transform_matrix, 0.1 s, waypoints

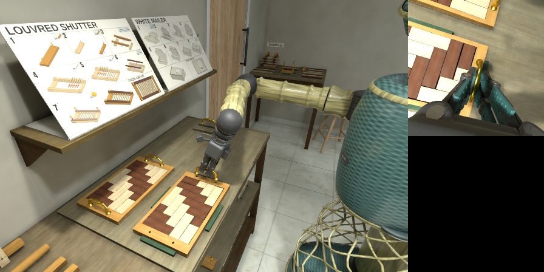R 700 41 84, 33 -12 -94, -33 -94 0, 12. Camera 617 797 634, 11 -87 -47, -99 -13 0
matrix: 0.887 -0.327 0.326 0.700 -0.306 -0.945 -0.115 0.041 0.345 0.003 -0.938 0.084; gripper: 0.012

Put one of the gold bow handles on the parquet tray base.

matrix: 0.889 -0.323 0.323 0.700 -0.304 -0.946 -0.110 0.041 0.341 -0.001 -0.940 0.079; gripper: 0.000
